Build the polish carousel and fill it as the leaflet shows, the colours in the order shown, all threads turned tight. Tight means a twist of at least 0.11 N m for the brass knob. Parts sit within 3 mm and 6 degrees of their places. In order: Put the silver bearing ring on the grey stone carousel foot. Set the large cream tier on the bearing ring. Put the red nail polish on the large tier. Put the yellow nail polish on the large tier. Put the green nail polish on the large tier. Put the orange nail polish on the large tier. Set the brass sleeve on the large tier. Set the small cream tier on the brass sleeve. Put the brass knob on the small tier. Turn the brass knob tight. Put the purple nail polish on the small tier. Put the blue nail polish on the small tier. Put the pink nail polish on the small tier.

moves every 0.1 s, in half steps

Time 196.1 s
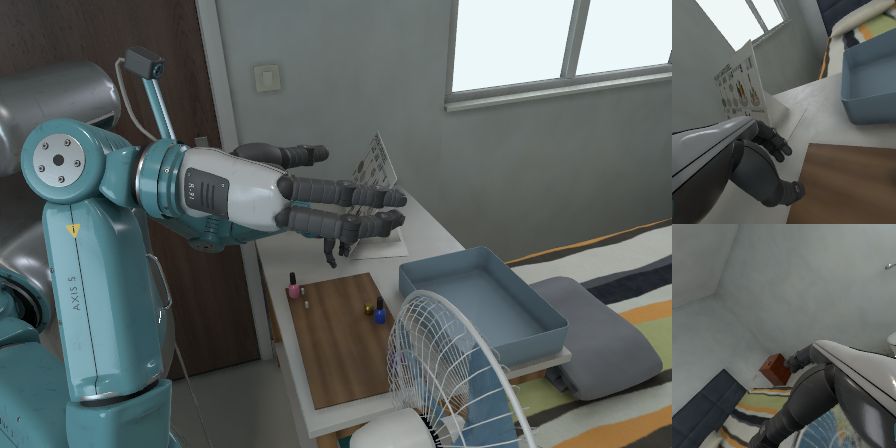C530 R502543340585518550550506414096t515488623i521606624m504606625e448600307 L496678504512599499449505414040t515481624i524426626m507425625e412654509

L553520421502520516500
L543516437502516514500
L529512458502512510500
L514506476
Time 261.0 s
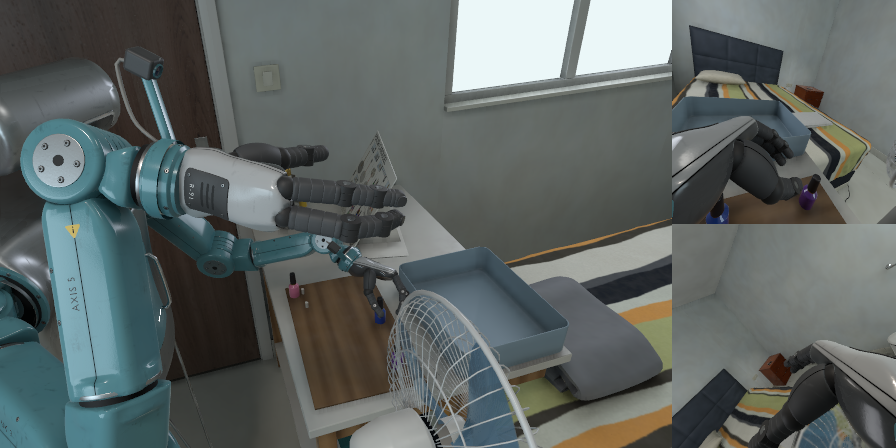C530 R502543340585518550550506414096t515488623i521606624m504606625e448600307 L523674448516561422402501480028t515475624i524432626m506432626e420659489

L500500500
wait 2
L502508492
L504516480
L507526464e508498492
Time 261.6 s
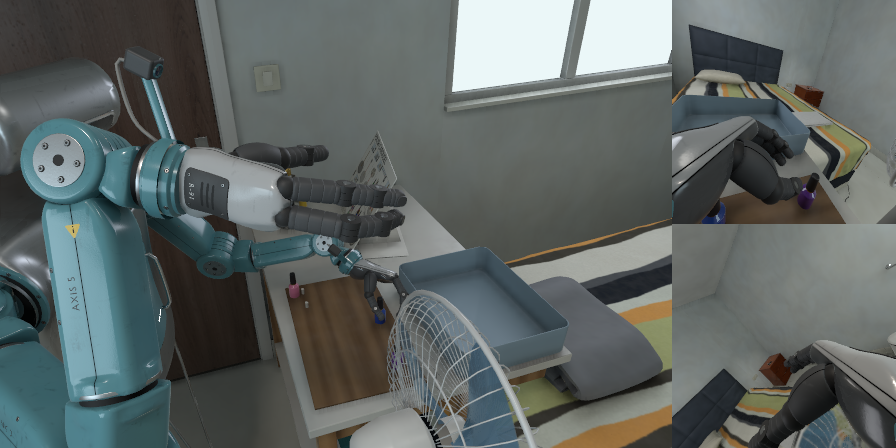C530 R502543340585518550550506414096t515488623i521606624m504606625e448600307 L523676446516560422402500480028t515475624i524432626m506432626e420659487

L509532456500500502500e510496492
L509534460e512494494
L507526466e510494496
L504520474e508494500
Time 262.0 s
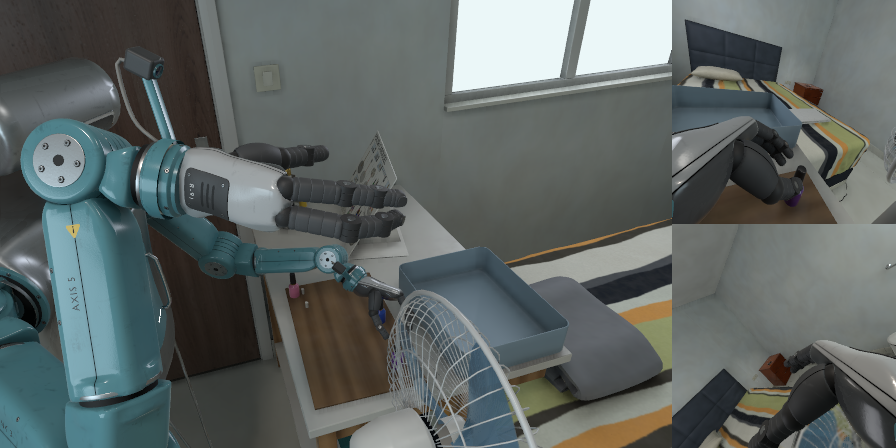C530 R502543339585518550550506414096t515488623i521606624m504606625e448600307 L525682437516561422402500480028t515475624i524432626m506432626e423658486

L504518478t500498501i500503500m500503500e508496500
L504514482t500496501i500506500m500506500e508496498
L504510486t500495500e506496498
L502506492t500494500i500506500m500506500e502498500
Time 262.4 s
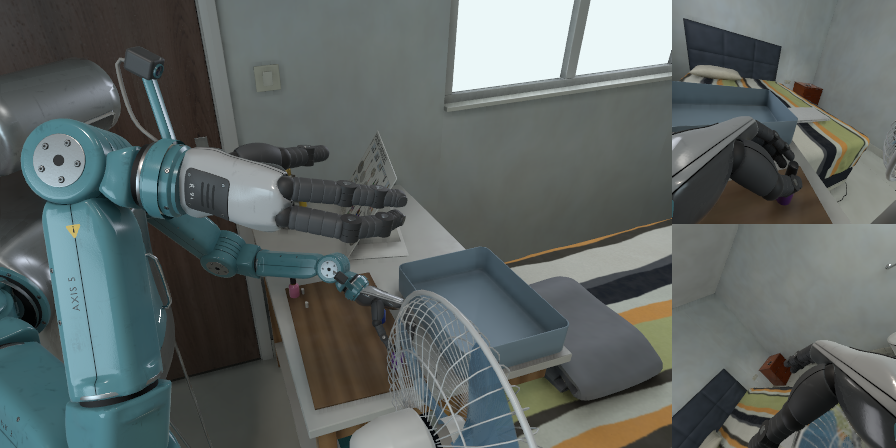C530 R502543340585518550550506414096t515488623i521606624m504606625e448600307 L526685434515561422402500480022t515472625i524436626m506436626e424657486

Lt500495500i500506500m500506500
Lt500495500i500506500m500506500
Lt500499500i500506500m500501500
Lm500500499
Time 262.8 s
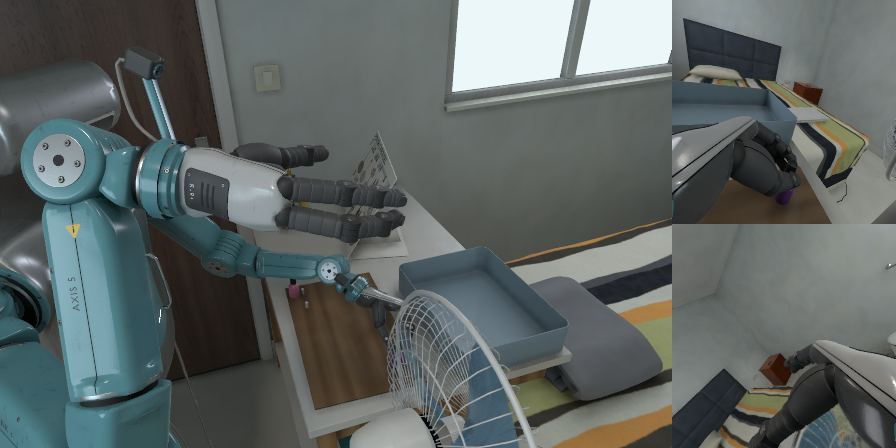C530 R502543340584518550550506414096t515488623i521606624m504606625e448600307 L526686433516561422402500480012t515469625i524443626m507441626e424657486

Lt500492498i499503499m500504498
Lt501486496i499504498m499507498
Lt501487496
hold
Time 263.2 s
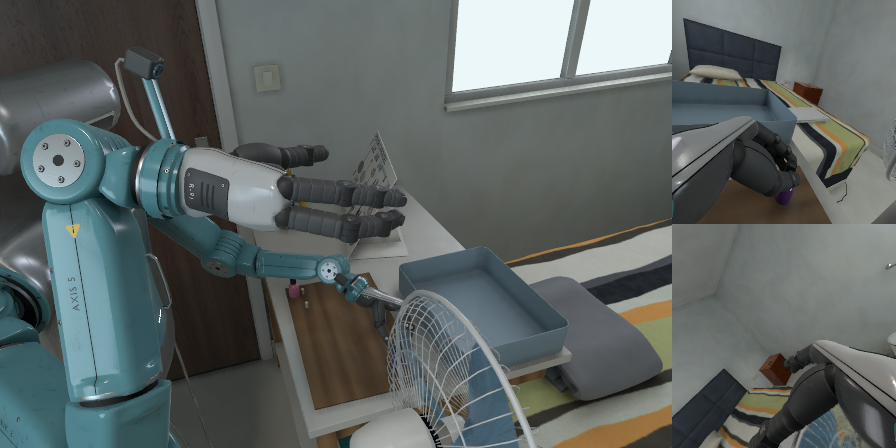C530 R502543340584518550550506414096t515488623i521606624m504606625e448600307 L526686433516561422402500480010t515467625i524443626m506442626e424657486

Lt501489497m500506497
Li499505498
L498492500
L498480502t501488496
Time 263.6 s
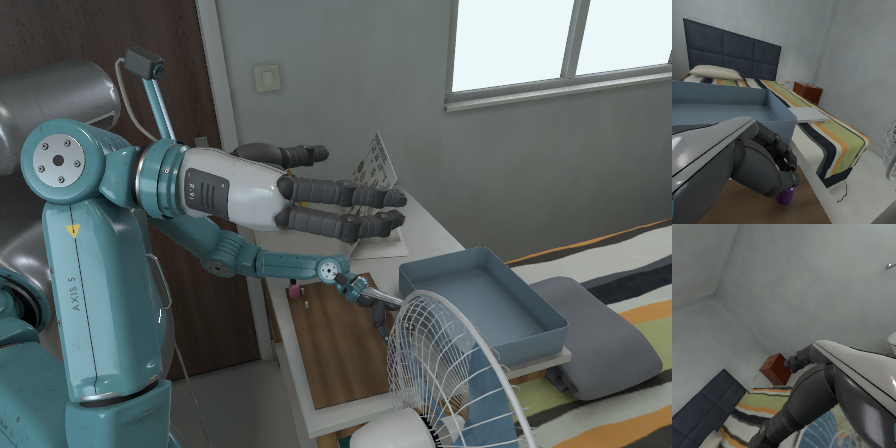C530 R502543340584518550550506414096t515488623i521606624m504606625e448600307 L525685433515561422402500480010t515467625i524444625m506442626e424657486

L494462518500496500500
L483444544498492500500
L473438568498490500500
L467438581500488500500t501487496i498506498m500507497
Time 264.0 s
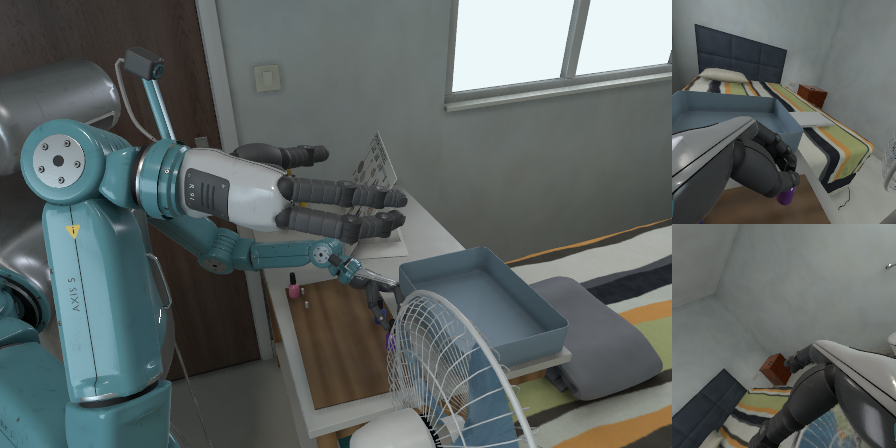C530 R502543340584518550550506414096t515488623i521606624m504606625e448600307 L522675442519560422403499475010t515467624i524443626m506442626e420658492

L463442587500488500500t501486496
L462444589500488500500
L462446589500488500500
L464446589500488500500
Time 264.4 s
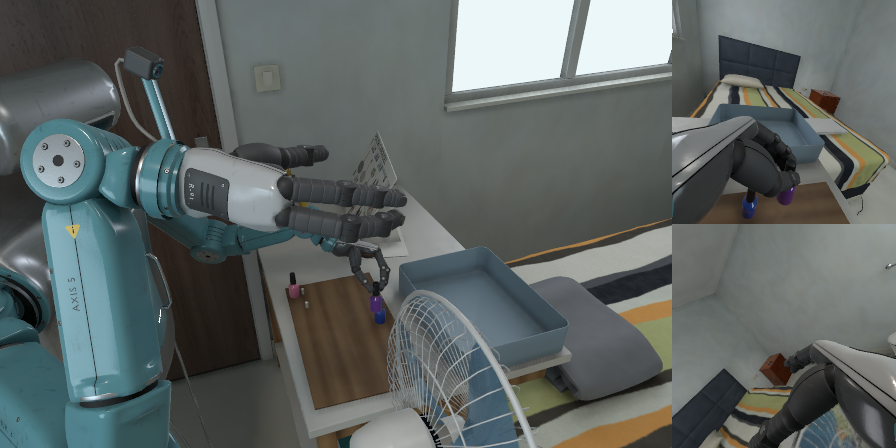C530 R502543340584518550550506414096t515488623i521606624m504606625e448600307 L516665458526560425406500467009t516467624i524443626m507442626e411657504

L462446589500488500500
L462446591500488500500
L462448591500488500500
L462450591500488500500
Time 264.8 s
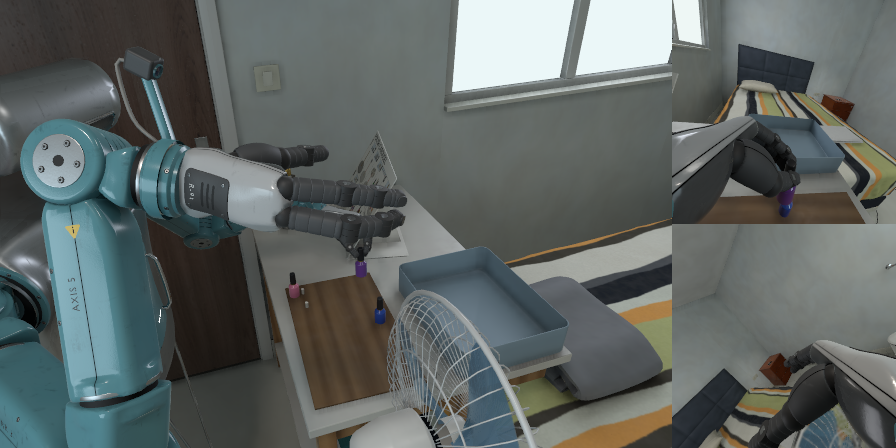C530 R502543340584518550550506414096t515488623i521606624m504606625e448600307 L507652480534560428410500457009t516467624i524443626m507442626e403653515

L462454591500488500500
L462456593500488500500
L460460595500486500500
L460464597500486500500
